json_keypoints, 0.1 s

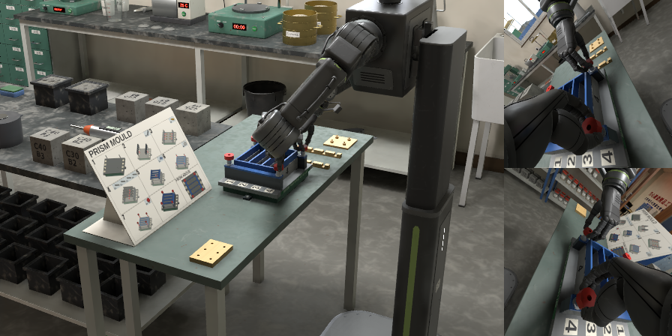R 338 -86 918, -2 -2 -100, 40 92 -2, 19, tips 2 22 103, 21 50 104, 6 58 105, -8 34 51, -17 33 46. L 342 92 918, 0 2 -100, -38 92 1, 21, tips 17 -23 104, 19 -57 105, 3 -57 104, -8 -34 52, -17 -33 47. Base. Camera -555 1891 1815, 44 -80 -41, -88 -48 -1
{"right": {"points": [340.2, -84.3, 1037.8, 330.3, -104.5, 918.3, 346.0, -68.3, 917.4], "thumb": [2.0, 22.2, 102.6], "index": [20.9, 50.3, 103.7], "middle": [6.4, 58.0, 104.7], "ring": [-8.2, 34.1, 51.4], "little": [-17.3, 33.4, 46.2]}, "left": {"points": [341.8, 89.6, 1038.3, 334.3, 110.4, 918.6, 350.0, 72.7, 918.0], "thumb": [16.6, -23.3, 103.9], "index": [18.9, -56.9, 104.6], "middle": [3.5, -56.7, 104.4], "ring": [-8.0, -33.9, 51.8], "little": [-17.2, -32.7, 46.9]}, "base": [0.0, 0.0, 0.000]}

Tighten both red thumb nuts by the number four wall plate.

{"right": {"points": [343.0, -87.5, 1039.3, 333.0, -94.1, 919.4, 353.3, -82.8, 919.3], "thumb": [21.0, 56.2, 86.6], "index": [17.9, 41.3, 99.7], "middle": [4.4, 38.0, 95.7], "ring": [-8.2, 34.1, 49.4], "little": [-17.4, 33.0, 44.8]}, "left": {"points": [343.6, 92.0, 1039.8, 346.9, 104.4, 919.8, 341.3, 80.1, 919.8], "thumb": [15.6, -57.3, 87.9], "index": [17.5, -39.7, 98.7], "middle": [4.4, -39.2, 96.7], "ring": [-8.0, -33.9, 49.8], "little": [-17.2, -32.7, 44.9]}, "base": [0.0, -0.2, 0.000]}
